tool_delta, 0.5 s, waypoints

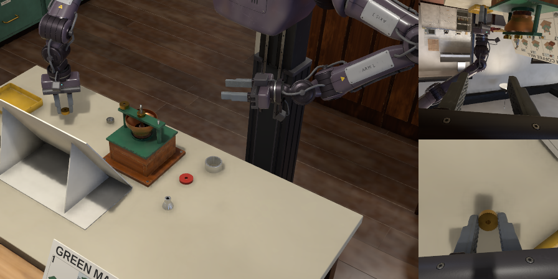R -416 1157 1548, 0 100 1, -98 0 -19, 25. L 80 972 1408, -97 12 21, -21 0 -98, 53. Base. Camera 1200, 2 63 77, 100 -3 0

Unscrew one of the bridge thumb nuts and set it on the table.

R500501528500501500519 L500500499500500500500 B500500500
